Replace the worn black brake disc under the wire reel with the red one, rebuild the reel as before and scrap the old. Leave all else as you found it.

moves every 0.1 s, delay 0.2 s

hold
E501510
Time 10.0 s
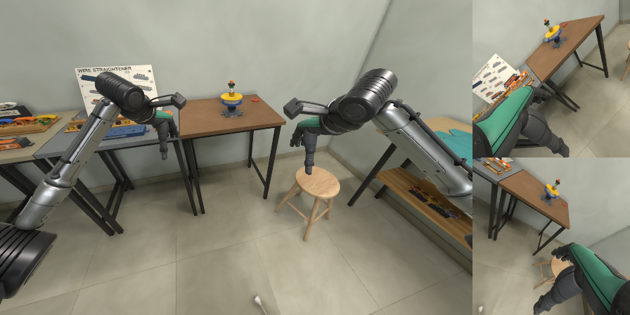C539 R544569341500600500496500600096t515488623i521606624m504606625r487607622l472604602e606564274 L447573358500600500503500400096t515512623i521394624m504394625r487393622l472396602e407572275 E499531

E503531
E505552
E506559
E505545
hold
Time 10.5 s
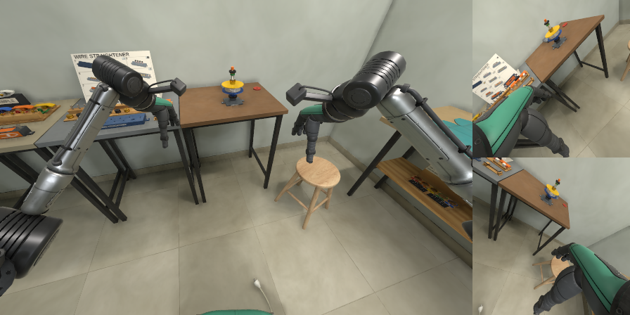C546 R545566341500600500498500600096t515488623i521606624m504606625r487607622l472604602e606562274 L449571360500600500502500400096t515512623i521394624m504394625r487393622l472396602e408570278 E499538

hold
hold
hold
hold
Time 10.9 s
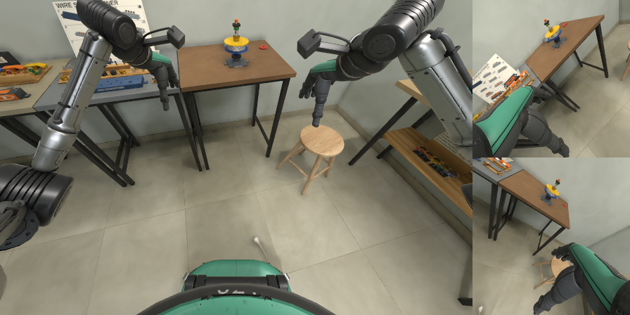C553 R547564342500600500499500600096t515488623i521606624m504606625r487607622l472604602e607559274 L451569362500600500500500400096t515512623i521394624m504394625r487393622l472396602e409568281 E500545

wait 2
B504496499
B512489497
B521480494
B528473492
B533468490
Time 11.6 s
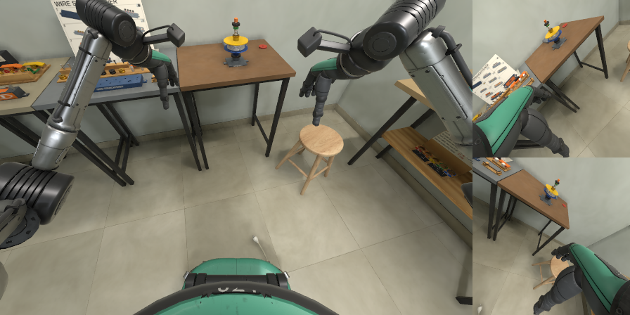C552 R547564342500600501499499600096t515488623i521606624m504606625r487607622l472604602e610560276 L451568362501600501500501400096t515512623i521394624m504394625r487393622l472396602e411568283 E500545

B536466489
B536466489
R499499499 B533468490
B529472492
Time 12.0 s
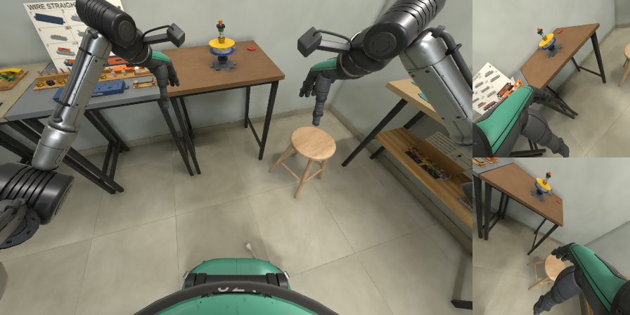C553 R547564342500600500499500600096t515488623i521606624m504606625r487607622l472604602e609559275 L451569362500600500500500400096t515512623i521394624m504394625r487393622l472396602e410568283 E500545

B523478493
B515485495
B507493498
B503499500
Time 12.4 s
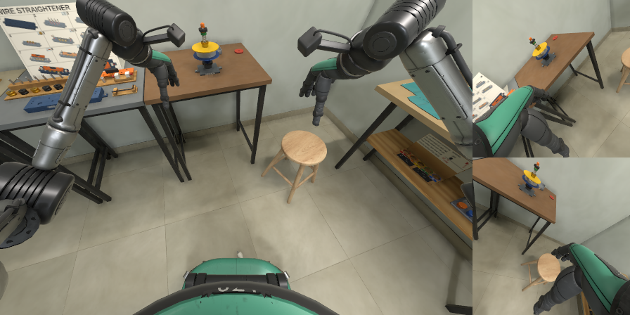C553 R547565342499600500499500600096t515488623i521606624m504606625r487607622l472604602e607559274 L451569362500600500500500400096t515512623i521394624m504394625r487393622l472396602e409567281 E500545

B503502500
B506502500
B510502500
B514503500
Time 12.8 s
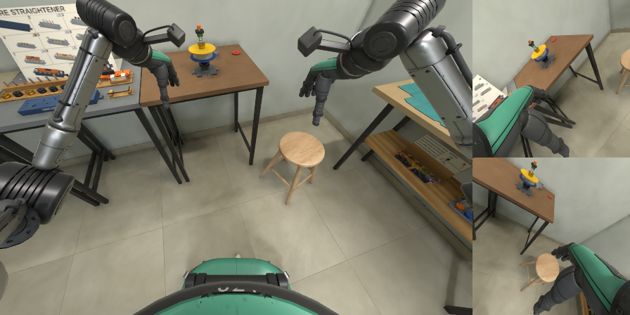C553 R547564342500600501499499600096t515488623i521606624m504606625r487607622l472604602e607560275 L451569362500600500500500400096t515512623i521394624m504394625r487393622l472396602e409568282 E500545

L501500501 B517504500
B520504500
B522505501
B524506500
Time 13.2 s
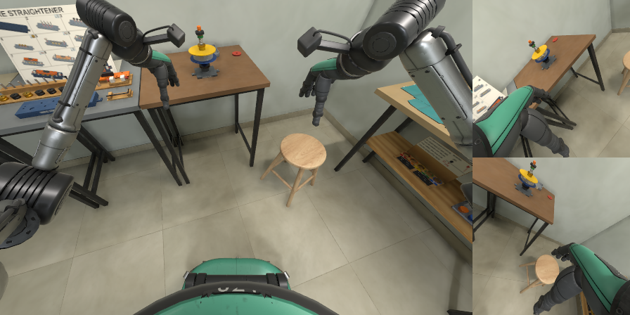C553 R547564342500600500499500600096t515488623i521606624m504606625r487607622l472604602e607559275 L451569362500600500500500400096t515512623i521394624m504394625r487393622l472396602e408568282 E500545

B527506500
B530506500
B532507501
B533508500
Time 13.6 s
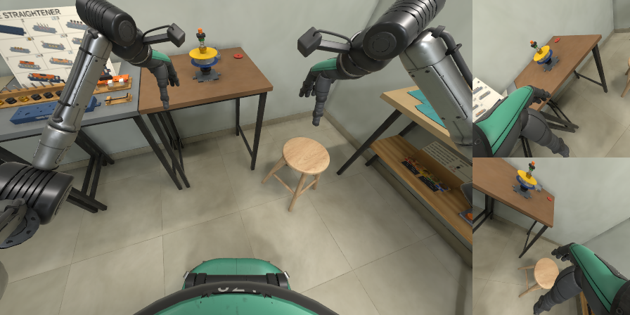C553 R547564342500600501499499600096t515488623i521606624m504606625r487607622l472604602e607559276 L451569362500600500500500400096t515512623i521394624m504394625r487393622l472396602e408568283 E500545

B535508500
B538509500
B540509501
B541509501
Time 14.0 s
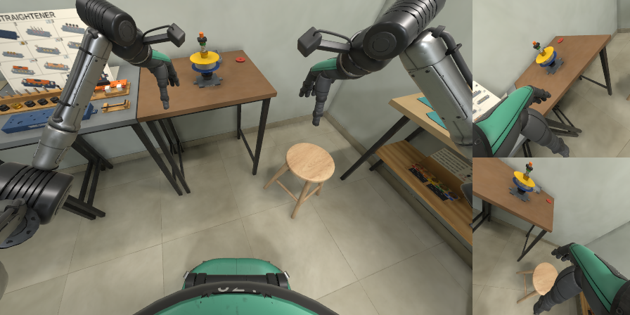C553 R547564342500600501499499600096t515488623i521606624m504606625r487607622l472604602e607559276 L451569362500600500500500400096t515512623i521394624m504394625r487393622l472396602e408568283 E500545

B542509501
B543510500
B544510500
B544510500
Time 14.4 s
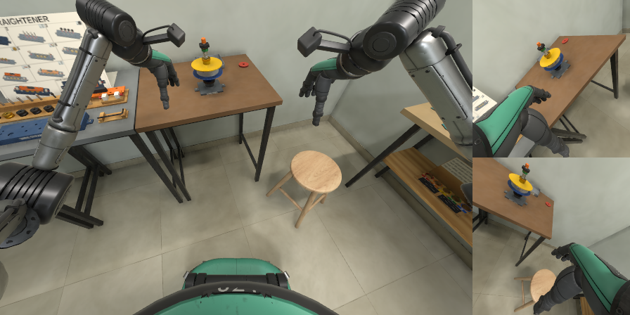C553 R547564342500600500499500600096t515488623i521606624m504606625r487607622l472604602e606559276 L451569362500600500500500400096t515512623i521394624m504394625r487393622l472396602e408568283 E500545

B545510501
B545510500
B545510500
B545510500
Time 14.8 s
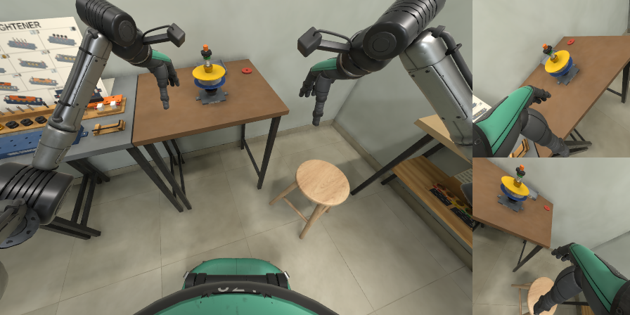C553 R547564342500600500499500600096t515488623i521606624m504606625r487607622l472604602e607559276 L451569362500600500500500400096t515512623i521394624m504394625r487393622l472396602e408568283 E500545

B545511501
B544510501
B543510500
B542509500
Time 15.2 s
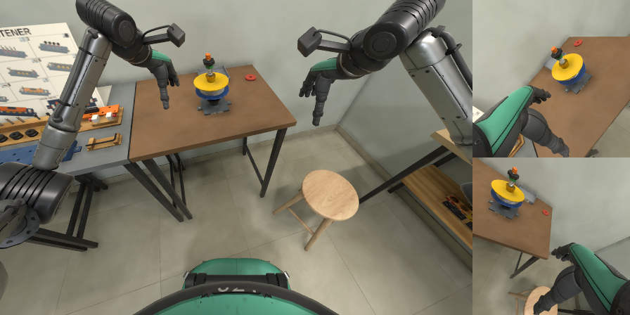C553 R547564342500600500499500600096t515488623i521606624m504606625r487607622l472604602e606559276 L451569362500600500500500400096t515512623i521394624m504394625r487393622l472396602e408568283 E500545

B541509500
B539509501
B537509501
B536508500
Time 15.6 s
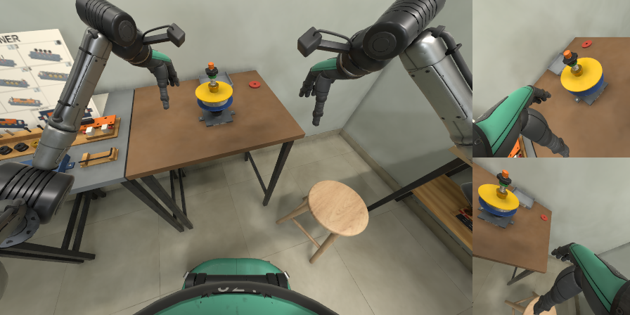C553 R547564342500600500499500600096t515488623i521606624m504606625r487607622l472604602e607559276 L451569362500600500500500400096t515512623i521394624m504394625r487393622l472396602e408568282 E500545

B534508500
B532507500
B529507501
R500499499 B527506500
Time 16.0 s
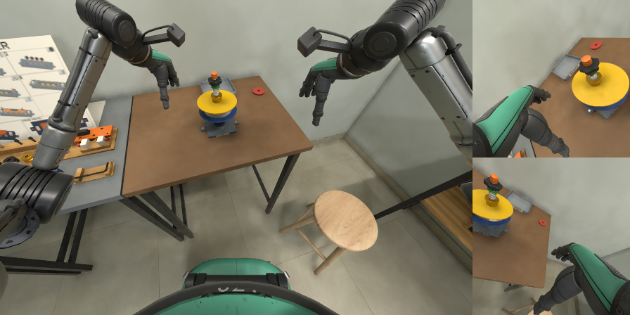C553 R547564342500600500499500600096t515488623i521606624m504606625r487607622l472604602e607559275 L451569362500600500500500400096t515512623i521394624m504394625r487393622l472396602e408568282 E500545

B525506500
B522505500
B519504500
B516503500
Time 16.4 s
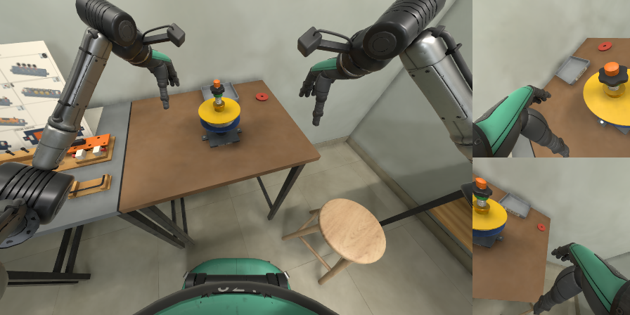C553 R547564342500600500499500600096t515488623i521606624m504606625r487607622l472604602e607559275 L451569362500600500500500400096t515512623i521394624m504394625r487393622l472396602e409568282 E500545

B514503500
B511503501
B507502500
B504501500
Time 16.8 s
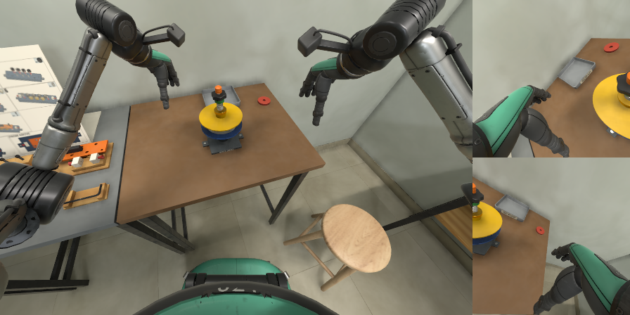C553 R547564342500600500499500600096t515488623i521606624m504606625r487607622l472604602e607559274 L451569362500600500500500400096t515512623i521394624m504394625r487393622l472396602e408568281 E500545

B503499503
B505493514
B511485532
B518477550
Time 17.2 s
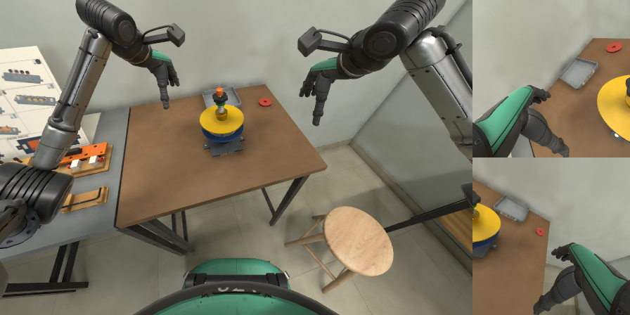C553 R547564342500600501499499600096t515488623i521606624m504606625r487607622l472604602e607559275 L451569362500600500500500400096t515512623i521394624m504394625r487393622l472396602e409568281 E500545

B524472562
B526469566
B525470565
B521475557
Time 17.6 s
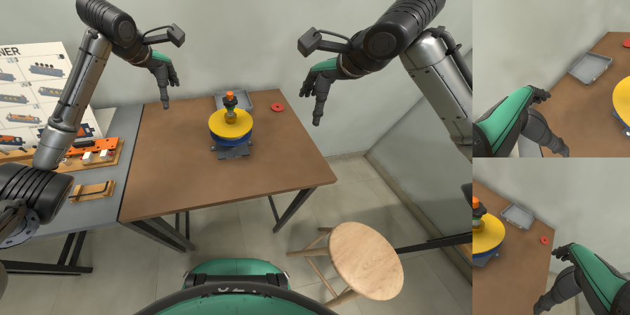C553 R547564342500600501499499600096t515488623i521606624m504606625r487607622l472604602e607559278 L451569362500600500500500400096t515512623i521394624m504394625r487393622l472396602e409568280 E500545

B515482542
B508490523
hold
hold
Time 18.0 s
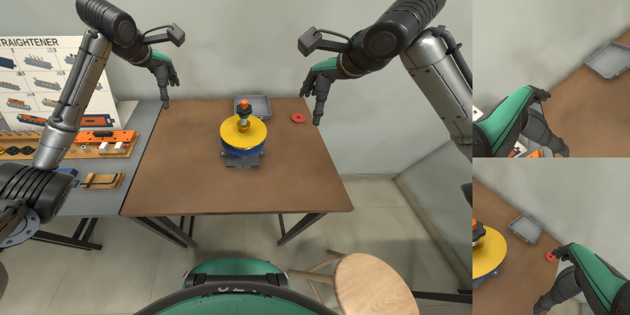C553 R547565342500600500499500600096t515488623i521606624m504606625r487607622l472604602e607559274 L451569362500600500500500400096t515512623i521394624m504394625r487393622l472396602e408568280 E500545

hold
hold
hold
hold
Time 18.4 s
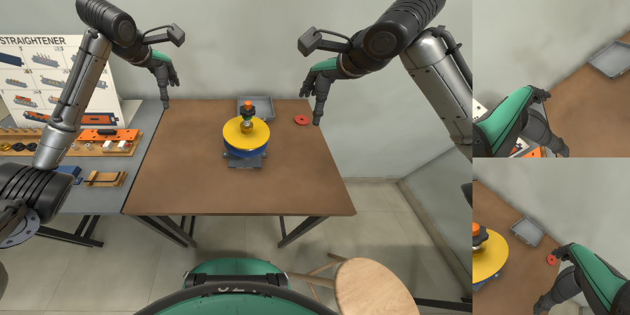C553 R547564342500600501499499600096t515488623i521606624m504606625r487607622l472604602e607559274 L451569362500600500500500400096t515512623i521394624m504394625r487393622l472396602e409568281 E500545

Li499500500m500508500r500502501
Li497500500m500530494r500525500l501510505
Li495500500m501552474r501555484l504540505
Lm502550454r502558458l507562483
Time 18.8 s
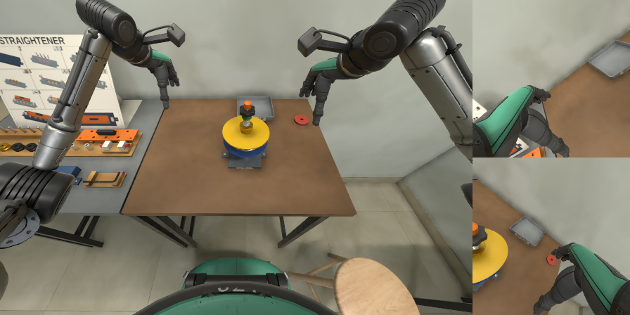C553 R547564342500600500499500600096t515488623i521606624m504606625r487607622l472604602e607559274 L451569362500600500500500400096t515512623i520394624m504400625r488395622l472396602e409568281 E500545

Li497500500m502528458r502536447l506550456
Lm501508477l503522457
Lm500501492r501501486l500501478
Lr500499497l500499494
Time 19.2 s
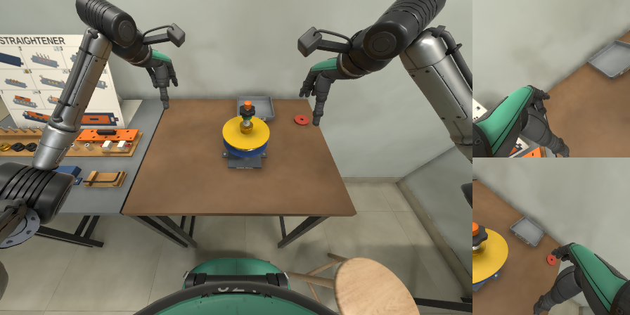C553 R547564342500600500499500600096t515488623i521606624m504606625r487607622l472604602e607559274 L451569362500600500500500400071t515512623i516395624m506456578r490460574l479462575e409568281 E500545

Lr500500498l501500498
Rr500498500 Lr500500499l501500498
Ri501500500m501500500r500475500l501490505
Ri502500500m502500500r501445484l504460505 Ll500500498
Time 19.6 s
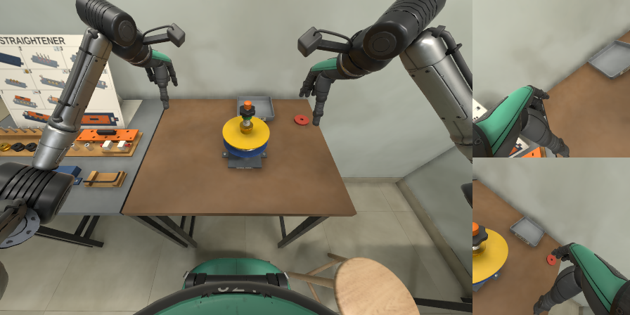C553 R547564342500600500499500600096t515488623i521606624m504606625r487606622l472604602e607559274 L451569362500600500500500400072t515512623i515395624m506456574r490460566l479461562e409568281 E500545

Ri502500500r502442458l507438483
Rr502464448l506450456
Rr501489464l503478457
Rl500499478
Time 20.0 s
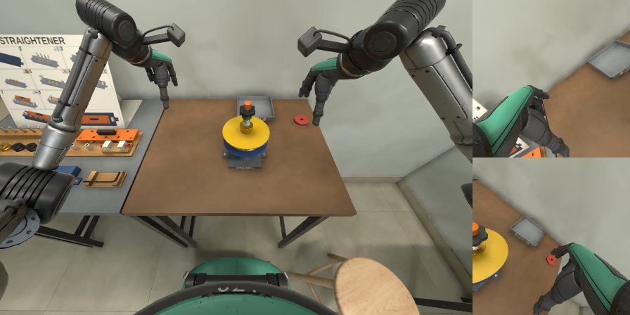C553 R547564342500600500499500600096t515488623i523605624m506606625r489541582l478540585e607559274 L451569362500600500500500400072t515512623i515395624m506456574r490460566l479461560e409568281 E500545

Rr501500496l500500494
R500499500500499500500t500503501i500494501m500497500l500501496 L501499499500501500500t500497501i500508502
R501499499500496500500t500509501i500488501m500491500 L505497498500504500500t500491501i500513501
R502497499500492500500t500512501i500486501m500488500 L511494495501509500500t500489501i500515497
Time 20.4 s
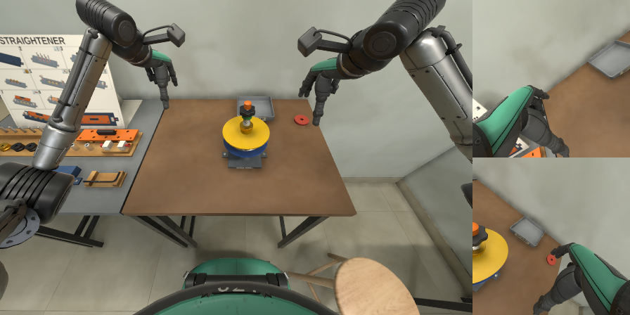C553 R547564342500600500499500600096t515488623i523604625m506606625r490540567l478538562e607559274 L451569362500600500500500400070t515512623i515397624m506456574r490460566l479461560e409568281 E500545

R503496498500486500500t500512500i501488500m500488500 L520490491501516499500t500488500i500511493
R504494498500480500500t500511500i501496500m500488500 L527486488501522499500t500491497i500511486
R505494497500476500500t500505500i500496500m500495500 L530484487501526499500t500490491i501511486
R505493497500474501500t500505500i500497500m501495500 L532483486501527499500t500488483i501510490
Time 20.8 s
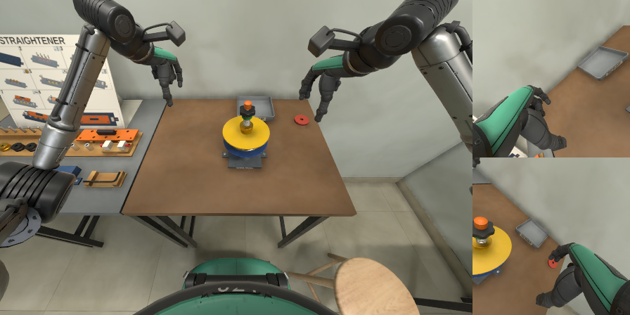C553 R548563342500600500480500598071t515504624i524588626m506590625r491540567l478539560e610559271 L458565359501600501480501402045t515497624i515417617m506456574r490460566l479461560e410567282 E500545

R506493497500473501500t500506500m500499500r500500499l500500499 L532484486501527499500t500490485i501510496
R506493498500473500500t500517499i499494500m500493499r500500497l500500498 L532484486501527499500t501489491i501506499
R505493497500473500500t500504500i500498500m500497500r499500500l501500500 L532484486501527498500t501490497i500504500
R505493497500473500500t500495500i500501500m500501500 L532484486501527498500t500496499i500505499r500500499l500499499
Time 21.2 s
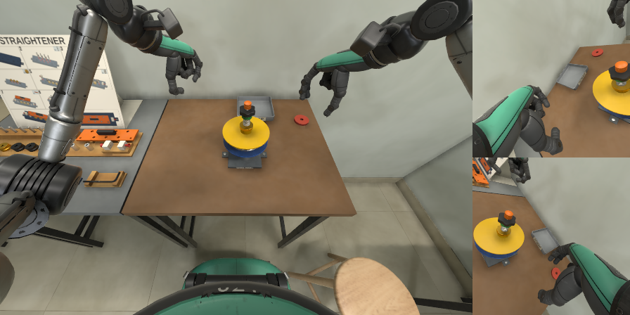C553 R550560341500600500446500584057t515513624i524584626m506585625r491540565l478539559e612557268 L471559353502600502444503417024t516483607i517430607m506456574r490460566l479461560e413565285 E500545

R505493497500473500500m500503501r500500501l500500501 L532484487501527498500t500490497i502513495m501500498r500500497l500500498
R505493498500473500500 L532485486501526499500t501500500i500500501m500500501r499500500l501500500
R505493497499473500500 L531487487501522499500t501500501i500497502m500500501r500500501l500500501
R505493497499474500500 L530491487501517499500t501502501i499494502l500500501
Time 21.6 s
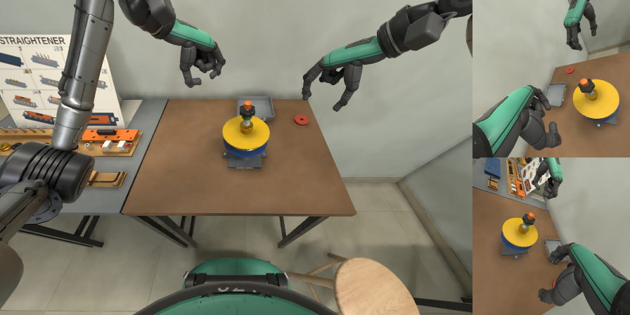C553 R552557340500600500418500558061t515509624i524585626m506586626r490540566l478539560e611557270 L485552348505600503417505444011t517473605i518438605m506456573r490460565l479461559e420562290 E500545

R505493497500475500500 L529496487501512499500
R504494498500477500500 L528500488500507499500
R503495498500483500500 L526503489
R502497499500490500500 L525506489
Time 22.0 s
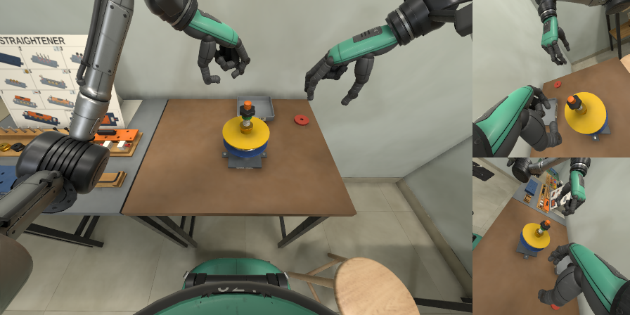C553 R554555338500600500403500526062t515508624i524585626m506586626r490540566l478539560e608555275 L497550343506600503408507460016t517475606i517432607m506456574r490460566l478461560e427561293 E500545

R501499499500495500500 L521508490500500500500
L517510492
R500499500 L511511495
L507511497
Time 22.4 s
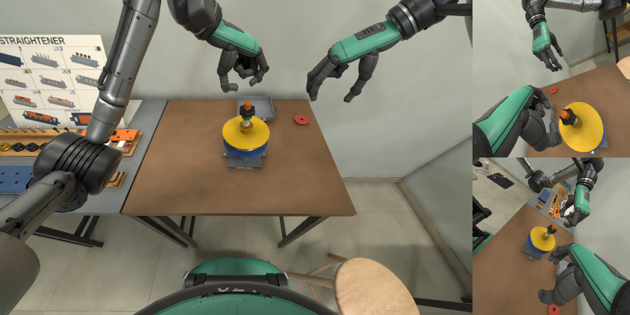C553 R555554338500600500401500516062t515508624i524585626m506586626r490540566l478539560e607555277 L505553339506600503408506461016t517475606i517432607m506456574r490460566l479461560e430563293 E500545

L503507498
L501503499
hold
hold
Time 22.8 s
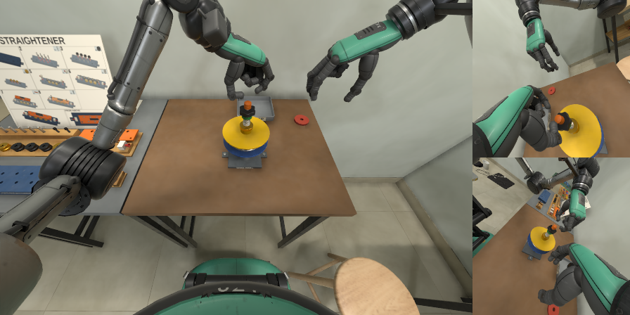C553 R555554338500600500401500516062t515508624i524585626m506586626r490540566l478539560e607555277 L507557338506600503408507461016t517475606i517432607m506456574r490460566l479461560e431565292 E500545

hold
hold
L499499500
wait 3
L500504498
L499508497
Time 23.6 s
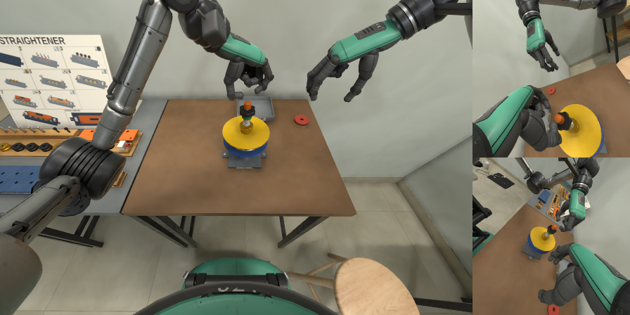C553 R555554338500600500401500516062t515508624i524585626m506586626r490540566l478539560e607555277 L507556338506600503408507461016t517475606i517432607m506456574r490460566l479461560e431565292 E500545

L499512496
L499514497
L499514498
L499512499
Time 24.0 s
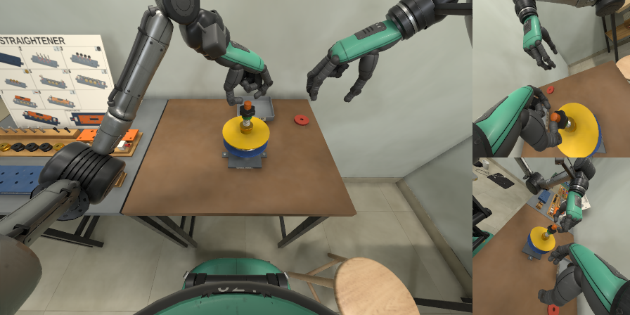C553 R555554338500600500401500516062t515508624i524585626m506586626r490540566l478539560e607555277 L507561337506600503408507461016t517475606i517432607m506456574r490460566l479461560e429567290 E500545

L500507500
hold
hold
Lt500498500i500502500
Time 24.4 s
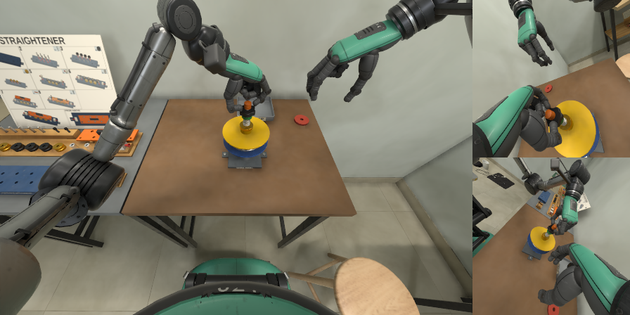C553 R555554338500600500401500516062t515508624i524585626m506586626r490540566l478539560e607555277 L507564337506600503408507461016t517475606i517432607m506456574r490460566l479461560e429569289 E500545

Lt500496500i500505500
Lt500496500
Lt500496500i501505500
Li501505500
Lt500498500i501505500
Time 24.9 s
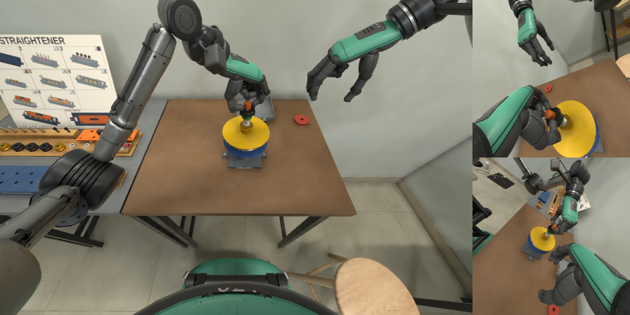C553 R555554338500600500401500516062t515508624i524585626m506586626r490540566l478539560e607555277 L507564337506600503408507461009t518471606i518437608m506456574r490460566l479461560e429569289 E500545

Lt500498500i499500500
Lt500497501
Lt501492496i502510495m500500499r500500499l500500499
Lt502482490i504520488m500500497r500500497l501500497
Lt504475483i506526481
L500497499m500500497r500500497l501499497
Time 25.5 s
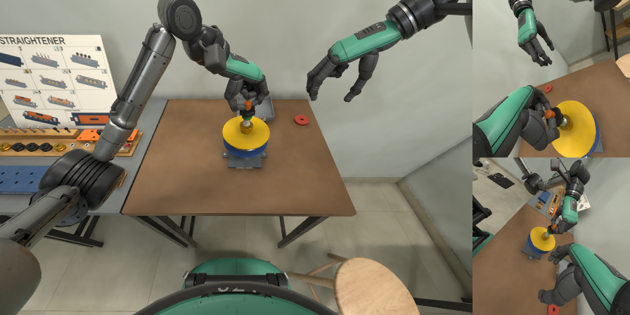C553 R555554338500600500401500516062t515508624i524585626m506586626r490540566l478539560e607555277 L507564337506600503408507461003t518467606i519440607m506456573r490460565l479461559e429569289 E500545

L499494499t503474483i505525482m500500497r500500497l501499497
L499492499m500500497r500500497
L500489499i506526480m500500497r500500497l500500498
L500487499
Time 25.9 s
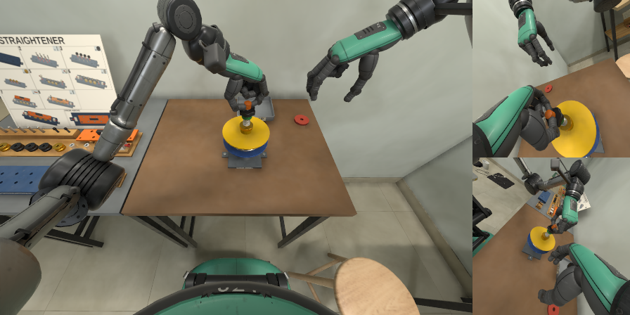C553 R555554338500600500401500516062t515508624i524585626m506586626r490540566l478539560e607555276 L507564337506600502408507461002t519465606i518441608m506456569r490460561l479460555e429569289 E500545

L500491500t502478486i506527479m500500497r500499497l500500498
L500491500
L500489500m500500497l500499498
hold
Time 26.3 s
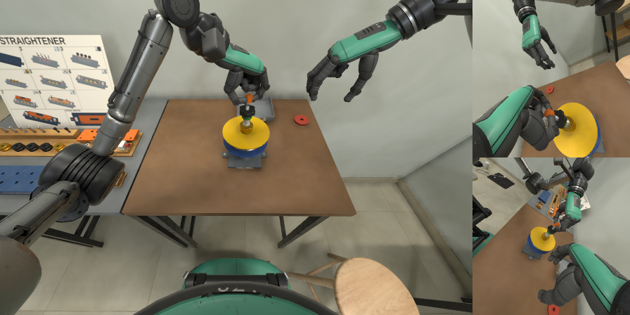C553 R555554338500600500401500516062t515508624i524585626m506586626r490540566l478539560e607555277 L507559337506600503408507461001t519464604i518440609m506456565r490459558l479460553e430567291 E500545

L500496499i506527478m500499498r499499499l500499499
hold
hold
R497499500500504500500 L494500504t502480489i506526480r500498499l500499499
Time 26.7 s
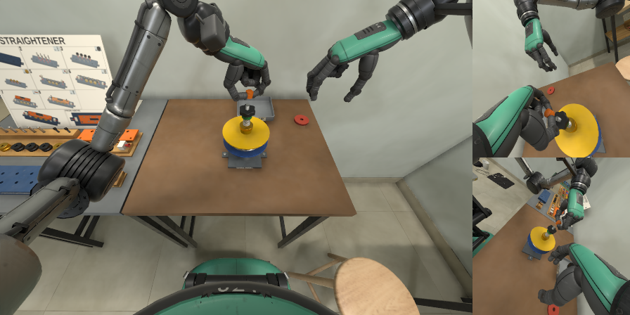C553 R555554338500600500401500516062t515508624i524585626m506586626r490540566l478539560e607555277 L507557337506600503408507461001t519464604i518440609m506455563r490458556l478459551e430565292 E500545

R494499500500509500500 L487500509t501484492i505523484
R488499499500518500500 L474502517t500488495i504519487
R482499499500526500500 L465504524t500491496i504516489
R476499499500534499500 L461511526t500492497i503514491
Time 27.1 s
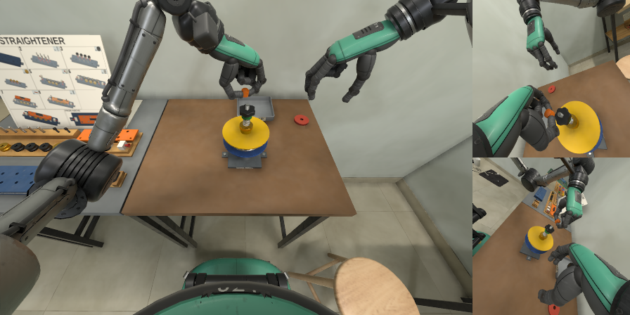C553 R552554338500600500404500529062t515508624i524585626m506586626r490540566l478539560e607555276 L502557341506600503408507461002t518465605i518440609m506455563r490457556l478458550e427565291 E500545

R472499500500540499500 L463520524t500493497i503513491
R470499500500543500500 L470533519i503512492
R470498500501544500500 L477543515t500494498i502511493
R470498500501544500500 L482552512
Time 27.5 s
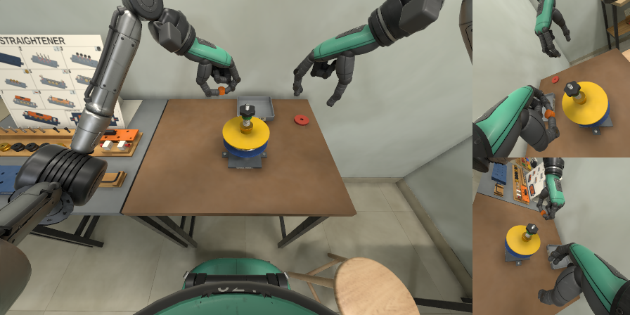C553 R542554338501600499432501573062t515508624i524585626m506586626r490540566l478539560e608555275 L487565350506600502408507461003t518466605i520441608m506455563r490457556l478458550e421567288 E500545

R469498500501545500500 L483558511t500495498
R469498500500545500500e472480532 L484561510i501510494
R469498500500544500500e473464532 L484561510
R471498500500543500500e471455530 L488554507
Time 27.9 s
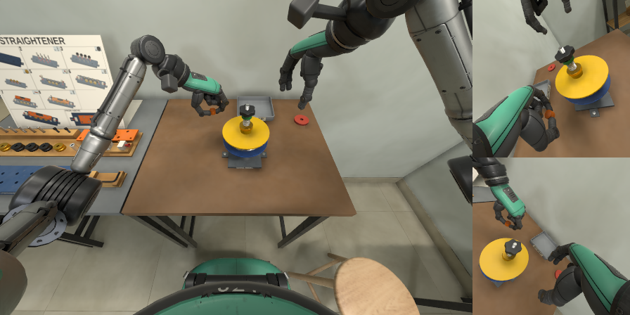C553 R529553338500600499487501599062t515508624i524585626m506586626r490540566l478539560e598552286 L480588355506600502408507461004t517467606i519441608m506455563r490457556l478458550e417575280 E500545

R472498499500541500500e469443526 L492546504
R475498500500537500500e472435518 L496534502
R479499500501532500500e472440511 L499525500
R479504500501523500500e472457507 L501515500
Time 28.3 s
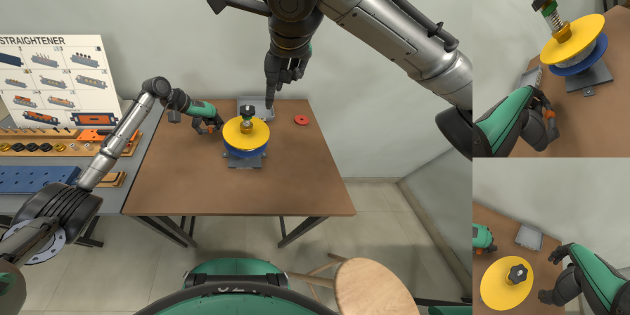C553 R518553338500600499543500590062t515508624i524585626m506586626r490540566l478539560e587530296 L477608357507600502408507461004t517467606i519441608m506455563r490457556l478458550e417580275 E500545

R476511500500515500500e471471506 L501510499t500496498i501508495
R477514500e477481504 L500504500t500498499i500503498
R482512500e484487502 Lt500501500i500499500
R490507500500500501500e491494501
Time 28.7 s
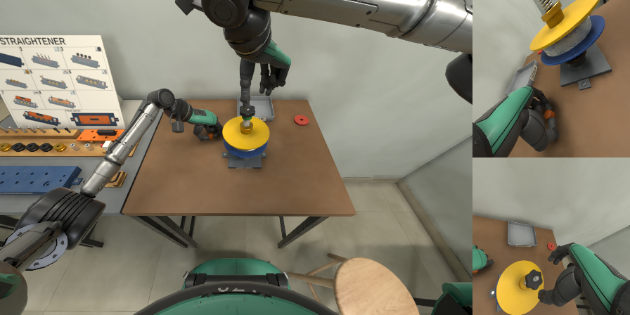C553 R509556338500600500563500578062t515508624i524585626m506586626r490540566l478539560e575516298 L477612357507600502408507461004t517467606i518440608m506455563r490457556l478458550e418581274 E500545

Lt500502500i500499500
Lt500503501i500498500
R501500499500500500500 Lt500506501i500494499m500500501r500501501l500500501
L500500500t499510501i499491499m500501505r500502504l500502504
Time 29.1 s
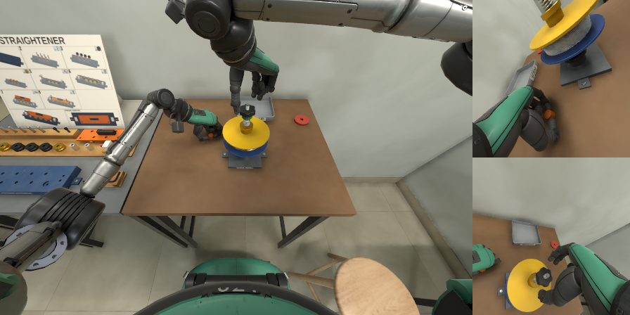C553 R506558338500600500563500577062t515508624i524585626m506586626r490540566l478539560e573514299 L477612357507600503408507461007t517469606i518438609m506455563r490457556l478458550e417581274 E500545

R500499500 L500500500t499510501i499494499m500502507l501502506
L500495500t499508500m500501507r500502506l501501503
L500488500m500500506r500500504l501502503
L500477500t500499499r500500504l501501503
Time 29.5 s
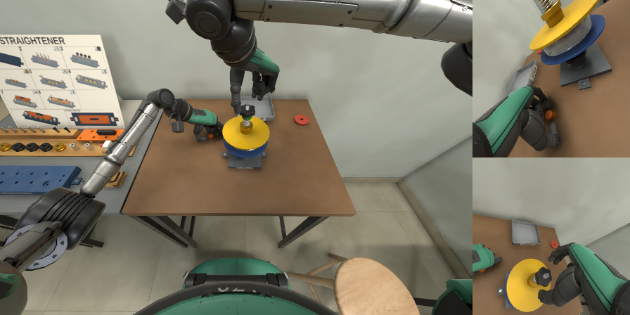C553 R506558338500600500563500577062t515508624i524585626m506586626r490540566l478539560e573514299 L477612357506600502408507461021t516480607i517430607m506457570r490459560l478460555e418581275 E500545

L500469500t501495500r500500502l500501504
L500471500m500500501r500500502l500500502
L500479500m500500501r500500502
L500489500
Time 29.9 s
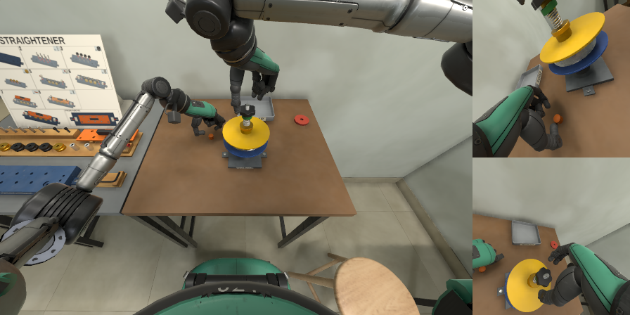C553 R506558338500600500563500577062t515508624i524585626m506586626r490540566l478539560e573514299 L477601357506600503408507461018t517477607i517430607m506457573r490459564l478461559e417578277 E500545

hold
hold
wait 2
R500506499t500503500i500498500m500497500e500500500
R501511499t500505500i500499500m500498499e502498499
